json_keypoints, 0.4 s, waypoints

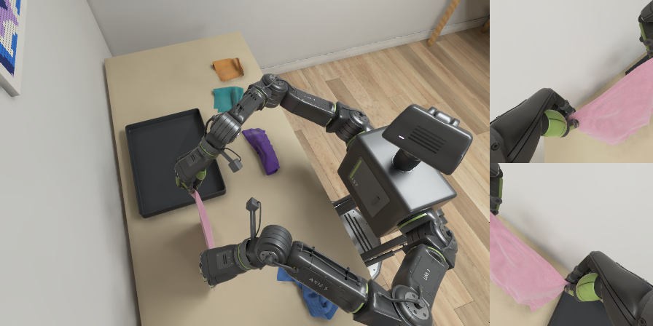R 631 -141 1058, 13 8 -99, 98 13 14, 0, tips 13 39 125, 20 50 125, 4 49 125, -13 47 122, -27 49 110. L 631 89 1063, 14 -8 -99, -98 14 -15, 0, tips 16 -42 125, 22 -54 126, 4 -46 125, -13 -47 122, -28 -49 110. Base. Camera 618 275 1835, -18 -49 -85, -94 33 0
{"right": {"points": [615.7, -150.3, 1176.6, 621.2, -141.9, 1056.6, 640.8, -139.3, 1059.3], "thumb": [13.5, 39.4, 125.0], "index": [20.4, 50.1, 125.5], "middle": [4.0, 49.1, 125.1], "ring": [-12.7, 47.3, 122.0], "little": [-27.4, 49.2, 109.6]}, "left": {"points": [614.8, 99.2, 1181.8, 621.6, 90.4, 1061.9, 641.2, 87.6, 1064.9], "thumb": [15.9, -41.7, 124.9], "index": [21.9, -53.9, 126.2], "middle": [3.6, -46.5, 124.9], "ring": [-12.6, -46.8, 121.7], "little": [-28.0, -49.0, 109.5]}, "base": [0.0, 0.0, 0.000]}

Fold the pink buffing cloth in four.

{"right": {"points": [582.8, -149.9, 1153.6, 589.4, -141.8, 1033.6, 609.3, -139.2, 1036.6], "thumb": [16.9, 59.7, 117.5], "index": [19.5, 38.2, 121.3], "middle": [4.8, 45.4, 123.5], "little": [-27.4, 49.9, 109.5]}, "left": {"points": [584.0, 99.3, 1159.7, 590.5, 90.4, 1039.8, 610.0, 87.6, 1042.7], "thumb": [16.5, -61.7, 116.7], "index": [20.3, -41.6, 121.3], "middle": [4.4, -42.2, 122.7], "ring": [-12.6, -47.3, 121.7], "little": [-27.9, -49.7, 108.7]}, "base": [0.1, 0.0, 0.000]}
